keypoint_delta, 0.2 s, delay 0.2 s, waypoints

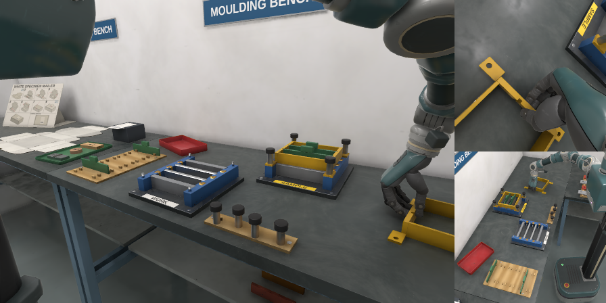R 398 325 534, 34 91 -22, -77 41 49, 5, tips 16 36 124, 18 57 125, 4 56 125, -12 51 121, -28 53 109. Base. Camera 347, -1 30 95, 100 3 0

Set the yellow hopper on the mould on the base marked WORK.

R497481501498502503507498497t503538479i502479490m501489495r501496498l500501500 B501500500
